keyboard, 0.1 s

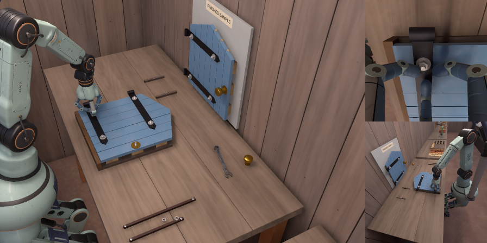R -380 1016 1248, 0 100 -1, 100 0 -7, 21, tips 0 -18 132, 16 10 133, -16 9 133. Base. Camera 1070, 1 65 76, 100 -2 0

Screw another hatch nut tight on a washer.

> d3 w7
